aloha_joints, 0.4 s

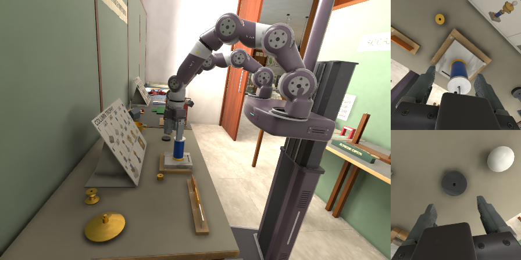R joints 9 60 29 56 0 35 16, 537 -263 73, 0 0 -100, -42 -91 0, 78. L joints -16 36 33 78 1 34 53, 476 63 177, -1 -1 -100, 61 -79 1, 76. Torso joints 830. Base. Camera 390 859 484, -1 -94 -33, -99 -3 11
[-0.285, 0.624, 0.575, 1.354, 0.026, 0.589, 0.922, 0.80, 0.155, 1.052, 0.500, 0.978, 0.002, 0.614, 0.272, 0.83, 0.830, 0.000, 0.000, 0.000]

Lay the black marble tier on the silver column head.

[-0.059, 0.687, 0.579, 1.313, 0.019, 0.566, 0.701, 0.80, 0.172, 1.209, 0.419, 0.839, 0.001, 0.672, 0.477, 0.83, 0.830, 0.000, 0.000, 0.000]
